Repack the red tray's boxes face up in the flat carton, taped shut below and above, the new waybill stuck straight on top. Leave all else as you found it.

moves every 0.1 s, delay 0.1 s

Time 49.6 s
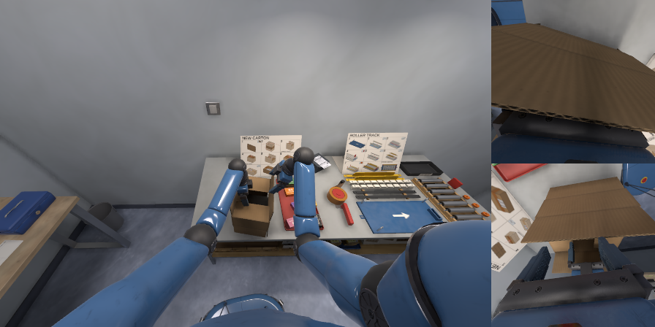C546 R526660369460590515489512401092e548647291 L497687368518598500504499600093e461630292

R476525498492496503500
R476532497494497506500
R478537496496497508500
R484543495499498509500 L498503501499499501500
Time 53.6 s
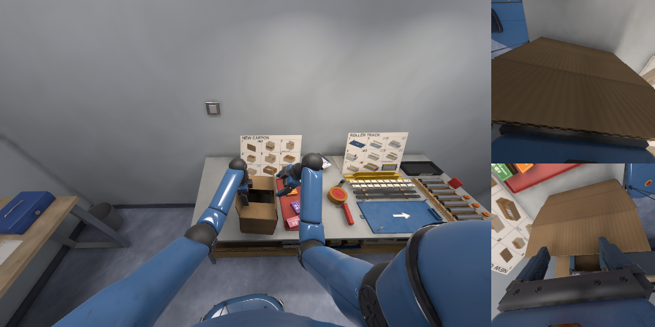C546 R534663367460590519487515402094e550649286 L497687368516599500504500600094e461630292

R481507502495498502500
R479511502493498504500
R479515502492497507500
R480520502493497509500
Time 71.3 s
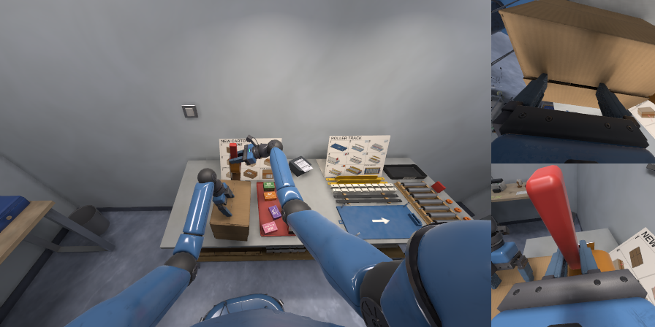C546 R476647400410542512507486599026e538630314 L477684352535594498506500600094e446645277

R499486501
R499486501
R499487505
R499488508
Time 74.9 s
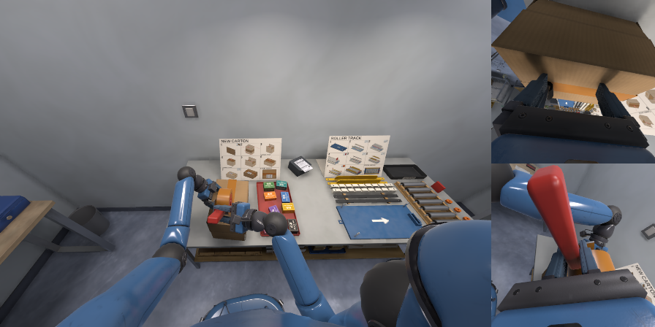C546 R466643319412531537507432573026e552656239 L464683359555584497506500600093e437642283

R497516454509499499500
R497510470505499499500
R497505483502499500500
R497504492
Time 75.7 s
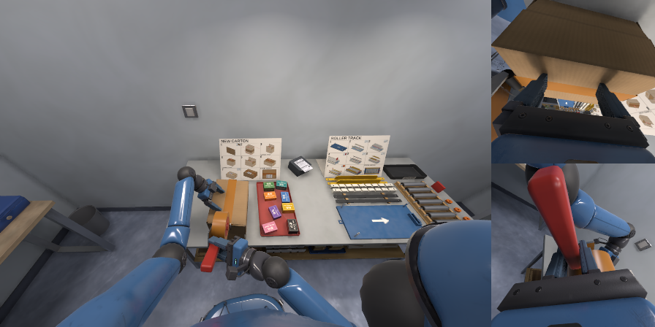C546 R464650297412526540505422562026e577648225 L464683359555584497506500600093e437642283

R500503514
R500506513
R499510510
R499513509
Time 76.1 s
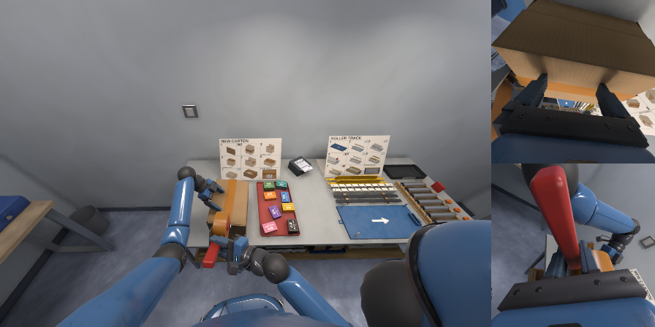C546 R465653299412528539505424565026e575648224 L464683360555584497506500600093e437642283

R499513508
R500513508
R500513509505500499500
R499506518497500500500
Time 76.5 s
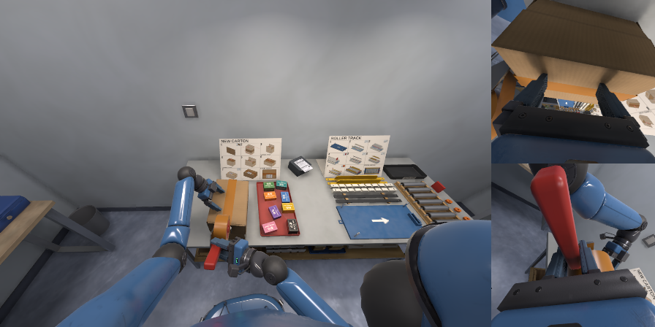C546 R465659299412527539505424565026e575648224 L464683360555584497506500600093e437642283

R499496527487500501500
R500488533482500501500
R501485533482500501500
R501486522488500501500
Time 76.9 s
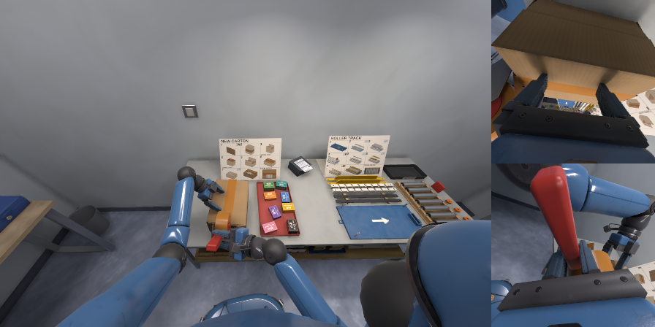C546 R465657307412535531506443582026e565652225 L464683359555584497506500600093e437642283

R500492510495500500500
R499497504
hold
hold
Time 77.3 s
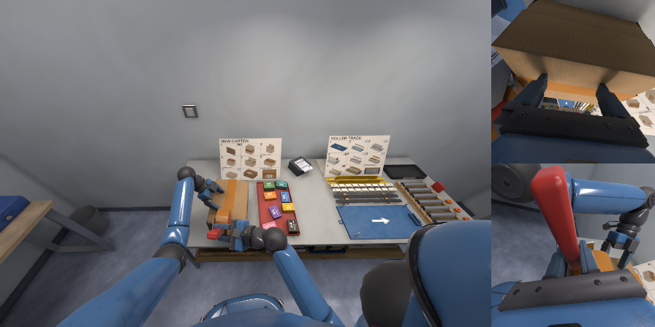C546 R466654310411537528506450587026e559654230 L464683359555584497506500600093e436642283

hold
R513500492503495499500
R529500479506489497500
R543501472508484495500
R550503471510482493500
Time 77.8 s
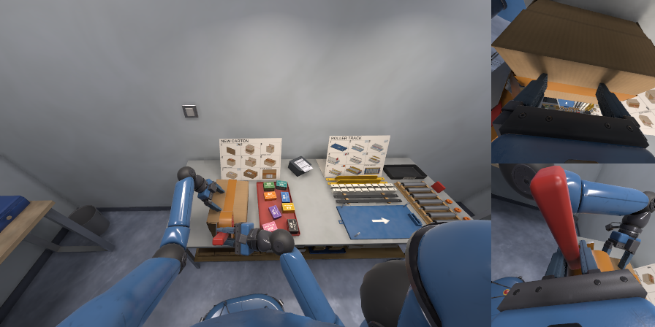C546 R472653304410538522498446584026e560652223 L464683359555584497506500600093e437642283

R552507481511483491500
R551511495510487489500
R545515513508492488500
R539518526507496488500
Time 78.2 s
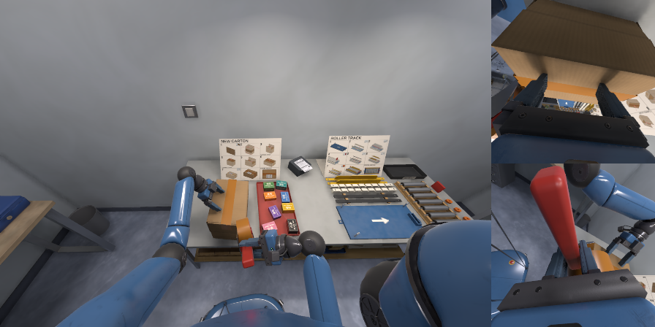C546 R495656294412547508473437572026e545649214 L464683359555584497506500600093e436642283

R536520533507499488500
R535521535508501487500
R535522535508501487500
R536523536507501487500
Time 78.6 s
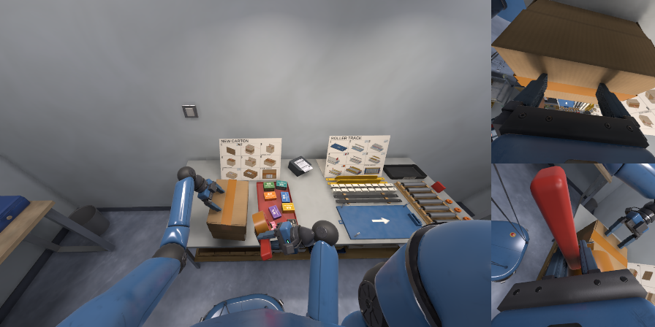C546 R511664305422561512459436565026e540653225 L464683359555584497506500600093e436642283

R536524537507501488500
R537525537507501488500
R538526537507501487500
R539526537507501487500
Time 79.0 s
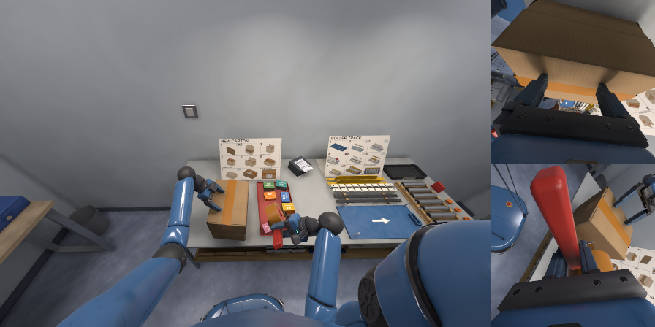C546 R527674319434573520449437559026e541656236 L464683359555584497506500600093e437642283

R539526538507501487500
R540527539507502487500
R541528539508502487500
R542529539508501487500
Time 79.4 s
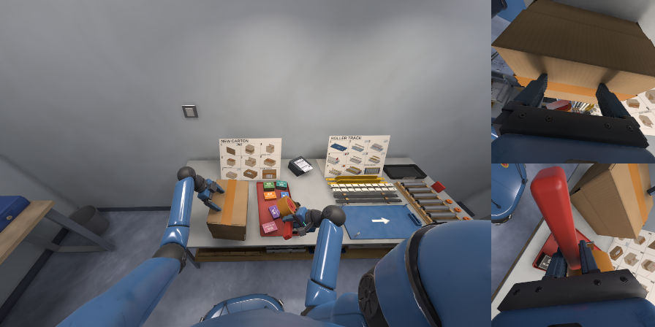C546 R544685333449581528439442554026e544657246 L464683359554584497506500600093e436642283

R544530539507500486500
R546530538507499485500
R549531535507496483500
R552533532506493481500
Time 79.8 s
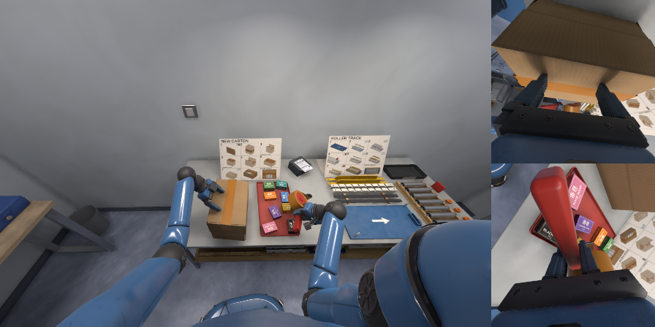C546 R563698348465586537428450548026e549657256 L464683359554584497506500600093e436642283

R554533528505490480500
R557532525505488478500
R558529523504487478500
R558527522503486478500
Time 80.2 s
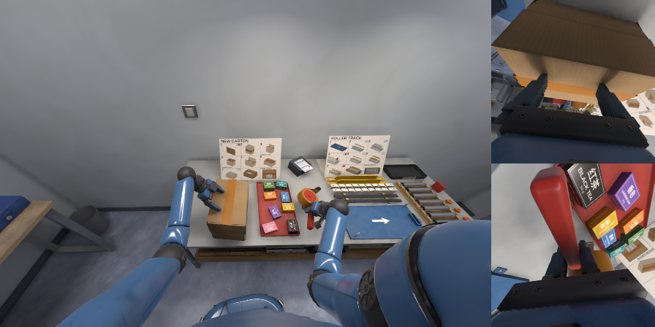C546 R586712359484591539410470533026e556655268 L464683359554584497506500600093e436642283

R552527521503487480500
R543527518503490484500
R527526512502494490500
R512524507501497495526
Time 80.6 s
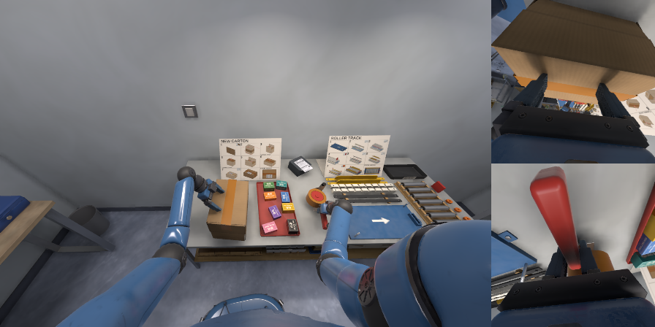C546 R609724366502591541401496514026e564650279 L464683359554584497506500600093e436642283

R502515504
hold
hold
hold
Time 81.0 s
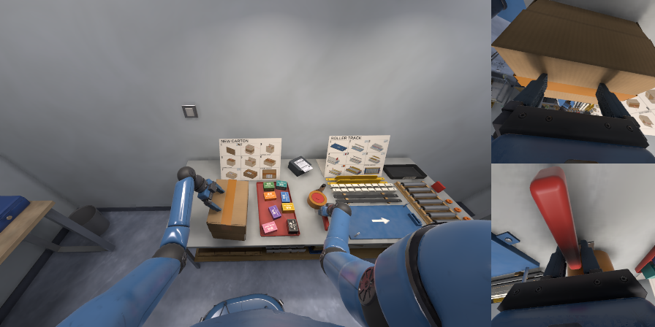C546 R612730367505591542401500512038e567649282 L464683359554584497506500600093e436642283

hold
hold
hold
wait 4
R499486496 L500516502
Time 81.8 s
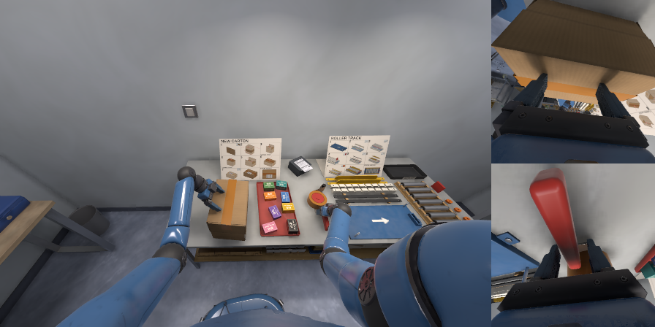C546 R612730367505590542401500512052e567649282 L464683359555584497506500600093e436642283

R496471489500499500540 L499514502
R488466490501490498540 L498512502
R478467495503480497540 L498509502
R463476499504473501539 L497506502
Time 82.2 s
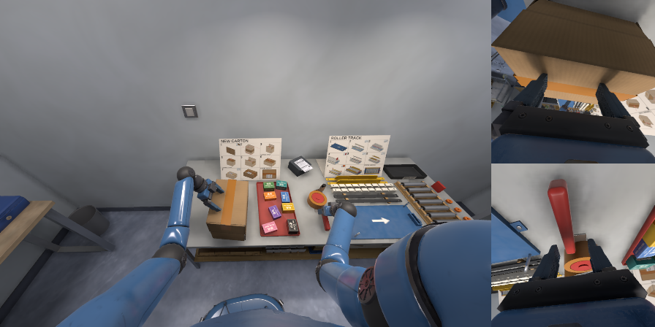C546 R608718362502590544400502501062e562652274 L464683359554584497506500600093e436642282

R451486500504469506500 L497502502
R445491500504468509500 L497499502
R443491498505468510500 L497495501
R442491496505468511500 L496493500
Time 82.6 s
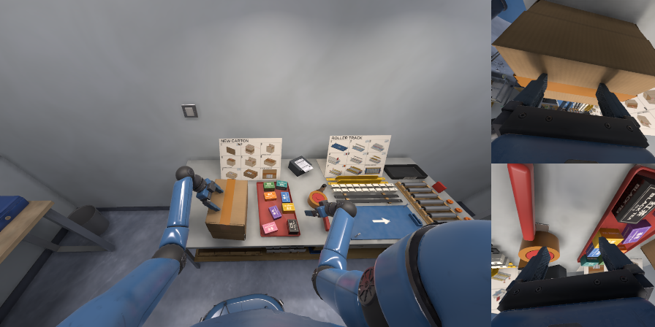C546 R588711360474586545410495457094e559654267 L463682358554584497506500600094e436642280

R442490494505468511500 L496491499
R443490493505469511500 L497491499
R444490492506469510500 L497492500
R446489491507468510500 L497493500
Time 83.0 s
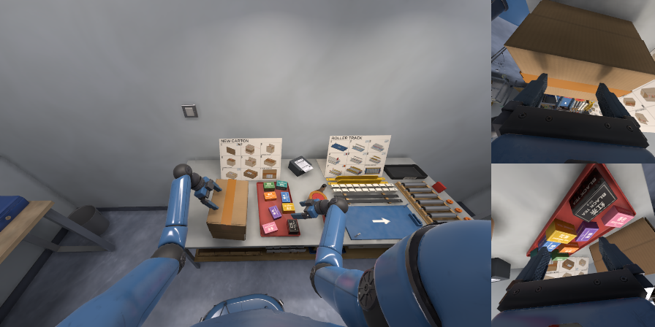C546 R563707358444576531440488421094e558654270 L461678358554584497505500600094e436642281

R448489489507469511500 L498494500
R450488487507470511500 L498494500
R452488486508471510500 L498494500
R459489487508474509500 L498494500
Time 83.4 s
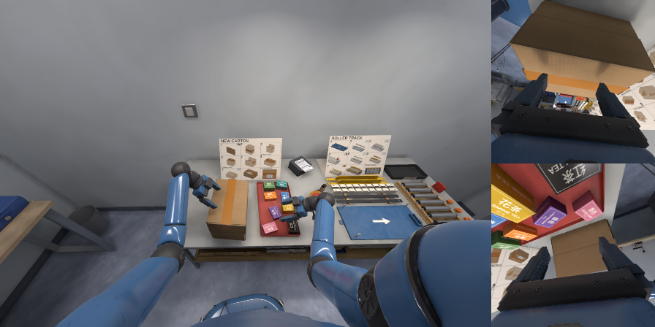C546 R541702353424564508483492402094e557653274 L460676358554584497505500600094e435641281

R469492489506480507500 L498495500
R483495494503489504500
hold
hold
